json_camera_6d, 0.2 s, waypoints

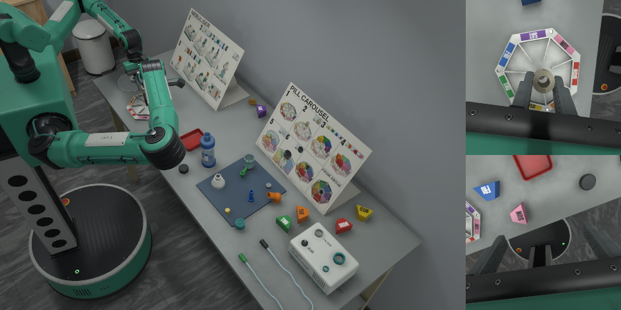R -269 -144 1485, -1 65 76, 39 71 -59, 110. L -383 -294 1725, 15 84 53, -88 35 -32, 28. Base. Camera 1239, 1 -65 -76
{"right": {"position": [-0.269, -0.144, 1.485], "rotation": [0.922, -0.289, 0.256, 0.386, 0.706, -0.594], "gripper": 0.110}, "left": {"position": [-0.383, -0.294, 1.725], "rotation": [0.452, 0.418, -0.788, -0.880, 0.354, -0.317], "gripper": 0.028}, "base": [0.000, 0.000, 0.000]}

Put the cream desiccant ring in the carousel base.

{"right": {"position": [-0.269, -0.144, 1.485], "rotation": [0.922, -0.291, 0.254, 0.386, 0.706, -0.593], "gripper": 0.110}, "left": {"position": [-0.383, -0.286, 1.737], "rotation": [0.451, 0.420, -0.788, -0.880, 0.358, -0.313], "gripper": 0.019}, "base": [0.000, 0.000, 0.000]}
